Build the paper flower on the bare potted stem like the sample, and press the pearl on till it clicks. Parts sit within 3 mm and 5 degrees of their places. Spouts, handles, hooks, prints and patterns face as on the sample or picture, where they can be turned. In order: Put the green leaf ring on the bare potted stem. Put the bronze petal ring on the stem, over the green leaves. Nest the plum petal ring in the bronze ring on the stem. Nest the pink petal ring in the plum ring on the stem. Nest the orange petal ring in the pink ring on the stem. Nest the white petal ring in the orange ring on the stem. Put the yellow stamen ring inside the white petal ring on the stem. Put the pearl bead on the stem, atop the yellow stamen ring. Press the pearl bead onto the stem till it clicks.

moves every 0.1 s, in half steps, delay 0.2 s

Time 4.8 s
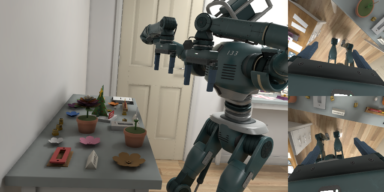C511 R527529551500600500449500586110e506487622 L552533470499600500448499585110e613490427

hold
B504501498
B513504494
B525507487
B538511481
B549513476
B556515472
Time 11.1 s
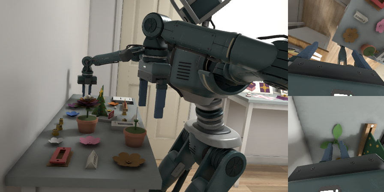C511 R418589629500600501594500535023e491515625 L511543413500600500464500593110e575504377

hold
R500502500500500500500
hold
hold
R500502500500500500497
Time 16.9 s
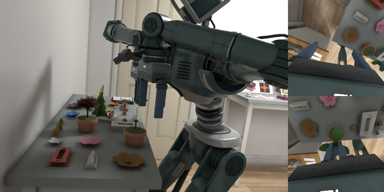C511 R502551473500600500473500596016e467490539 L511543413500600500464500593110e575504377

R500500500
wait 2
R502508500
R506514502
R504518502
R502516502
R500516500
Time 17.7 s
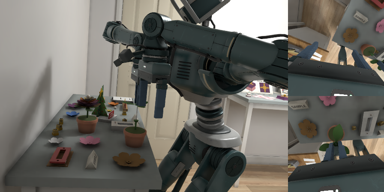C511 R502554473500600500473500596016e467491539 L511543413500600500464500593110e575504377

R500516500
R500524500
R500532500
R500538500
R502538500
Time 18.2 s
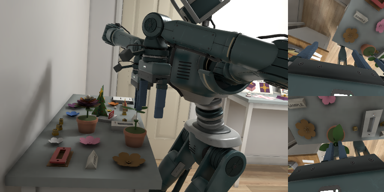C511 R502560473500600500473500596016e466494538 L511543413500600500464500593110e575504377

R502530500
R500520502
R500508502500498500500
hold
hold
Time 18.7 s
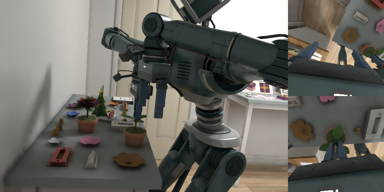C511 R502567473500600500473500596016e466498537 L511543413500600500464500593110e575504377

R500500500500500500508
hold
hold
hold
hold
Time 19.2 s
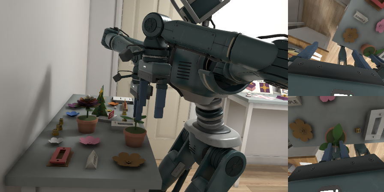C511 R502567473500600500472500596024e466498537 L511543413500600500464500593110e575504377

hold
R500486500 L496514508500498500500
R500468500 L492530520500496500500
R500442500e506466508 L487554534500494500500
R498424500e508456512 L481572546500490500500
R496408504 L477586554500488500500
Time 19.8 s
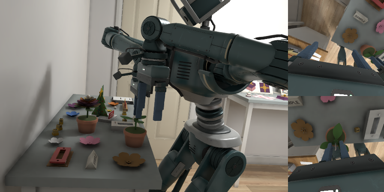C511 R502562473500600500472500596024e466494538 L510547416500600500462500592110e572505377

R492402512500502500500 L477590556502486500500
R484404526 L479588554502486502500
R475412542 L479584550500488502500e442518509
R465434561 L483568540e448514511
R457458579 L488548528500496500500
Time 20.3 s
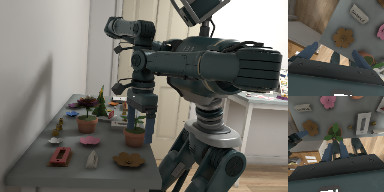C511 R500537477500600499473500596024e468483547 L504571430500600500451500587110e557509379

R452486589502500500500 L494530514
R452510589e492518598 L498518504
R450526589 L500508502
R452532587 L500504502
R452536589
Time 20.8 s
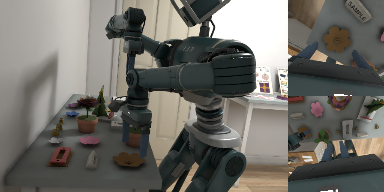C511 R488531499500600500473500596024e465486573 L502581435500600500449500586110e551512380

R455536585
R459534577
R463528567e525528572
R471520550e523514554
R483514532e515510532
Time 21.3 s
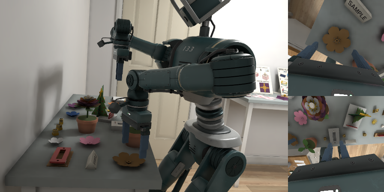C511 R476541521500600500473500596024e470496597 L502581435500600500449500586110e551512380

R492506516 L500500498
hold
hold
hold
L492510496
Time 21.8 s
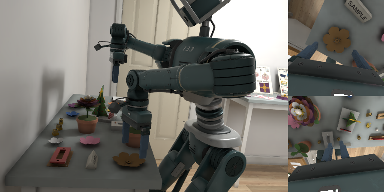C511 R473543527500600500473500596024e472498602 L502581435500600500449500586110e551512380

L484520492
L486532492
L492538496
L498532498500498502500
L500520500
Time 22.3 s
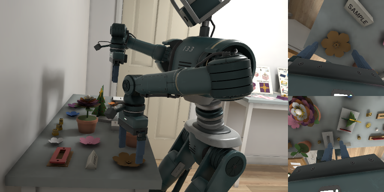C511 R473543527500600500473500596024e472498601 L499587433500600500449500586110e550514381

L500508500
hold
hold
L500500500500500500497
hold
hold
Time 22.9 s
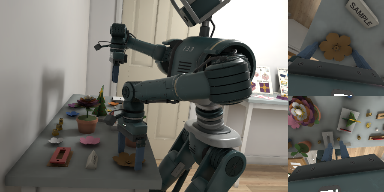C511 R473543527500600500473500596024e472498601 L499590433500600500448500586110e550516381

L500500500500500500497
hold
L500500500500500500497
hold
hold
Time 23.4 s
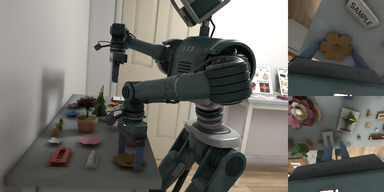C511 R473543527500600500473500596024e472498601 L499590433500600500448500586102e550516381

hold
hold
L500486500
L500468500
L500444502500496500500
L500426506500492500500
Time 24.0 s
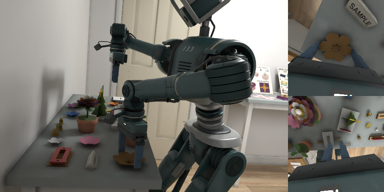C511 R473543527500600500473500596024e472498601 L499587433500600500448500586101e550514380

L500410514500486500500e496460504
L500400524500480500500e490454506
L499402540500478500500e476456512
L501410554500476498500e462456519
L503430574500476498500e443458529
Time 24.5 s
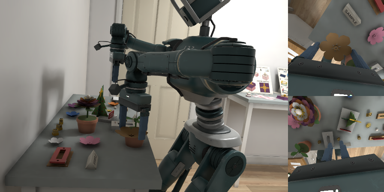C511 R473543527500600500473500596024e472498601 L499563439499600500437499577101e548504381

L504448590500476500500e429458543
L504466598500478500500e423462551
L502478598502480500500e425466557
L503488582502486500500
L503494562500492500500
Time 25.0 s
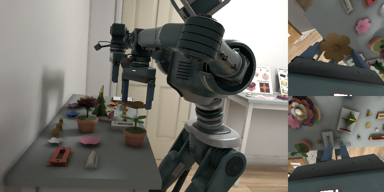C511 R473543527500600500473500596024e472498601 L500550462500600500422500563101e530494393

L501502540
L500506522
L500508508
L500506502502500500500
L500504500
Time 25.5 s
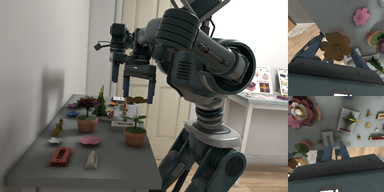C511 R473543527500600500473500596024e472498601 L501550472500600500420500560101e522492400

hold
hold
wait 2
L502508504
L504514508
L504516506
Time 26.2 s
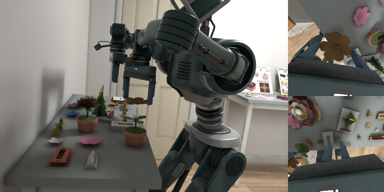C511 R473543527500600500473500596024e472498601 L501551473500600500420500560101e522492400

L502514502
L500512500
hold
L500502500
L500502500
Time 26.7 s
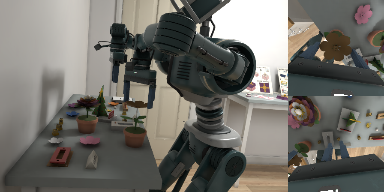C511 R473543527500600500473500596024e472498601 L501554473500600500420500560101e521494401

hold
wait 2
L500502500
L500506498
L502510498
L502514500
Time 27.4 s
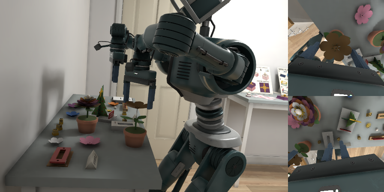C511 R473543527500600500473500596024e472498601 L501555473500600500420500560101e521494401

L500514500
L500514500
L500514500
L500514500
L500514500
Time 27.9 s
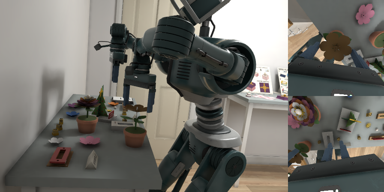C511 R473543527500600500473500596024e472498601 L501558473500600500420500560101e521496400

L500514500
L500514500
L500514500
L500514502
L500512502
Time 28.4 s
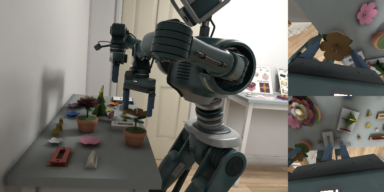C511 R473543527500600500473500596024e472498601 L501562473500600500420500560101e520498401

L500506500
hold
hold
L500500500
L500500500500500500508
hold
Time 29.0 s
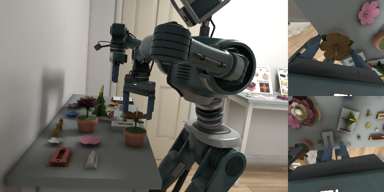C511 R473543527500600500473500596024e472498601 L501564473500600500420500560101e520499401

hold
hold
hold
hold
R496486504500504500540 L500488498
R488474510500506500540 L502474490
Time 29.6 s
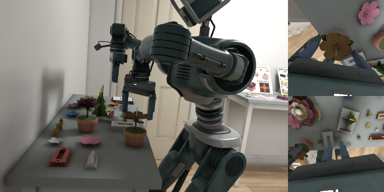C511 R473543527500600500473500596024e472498601 L501564473500600500420500560109e520499401

R470476527500512500540 L505468466500506500500e534478475
R449488547500518500540 L509470440500512500500e557486455
R435508561500524500540 L513470420500518500500
R429524569500528500540 L516470410498524500500
R427534569502530500533 L516472406498528498500
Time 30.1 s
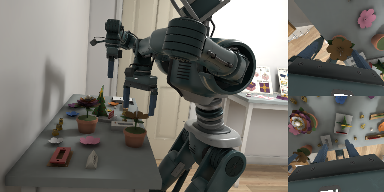C511 R463540536500600500486500599066e477499609 L503557462499600501425499566109e531497392

R427538569502532500500 L516474404498532498500
R429542567500534500500 L516474404500534500500
R429544567500536502500 L516474402500534500500
R429544567502536502500 L516474404498530500500
R429544565502536502500 L514476406498528498500
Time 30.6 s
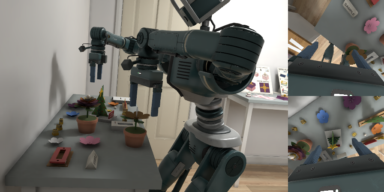C511 R444550554501600500516500599099e483506618 L507549436500600501447499585109e557501379

R431548565500534500500e506508506 L513478414498524498500
R433552563500532500500 L511480426500518500500
R435556561500532502500 L509486446500510500500
R439564555500528502500 L505492466
R447568547500524502500 L502496482
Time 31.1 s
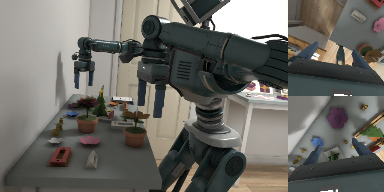C511 R426563572501600500546500589099e484509619 L511544415500600501463499593109e574505377

R461566533500518502500 L500498494498500500500
R478556520502512502500
R490542510
R496526502500502500500
R498514500
